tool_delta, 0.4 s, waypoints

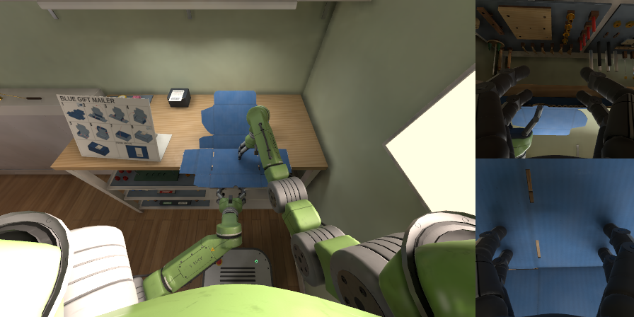R 80 661 485, 0 100 1, -100 0 -1, 124, tips 18 -70 147, 18 70 147, -18 70 147, -18 -70 147. L -28 697 297, 0 58 82, -100 0 -1, 64, tips 18 40 147, 18 -40 147, -18 -40 147, -18 40 147. Base. Head 0 55. Camera 1537, 0 82 57, 100 0 0

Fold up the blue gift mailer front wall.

R502500508500501500498t500502500i500500500m500500500r500501500 L439500489500507500501t500500500i500500500m500500500r500500500 B500500500
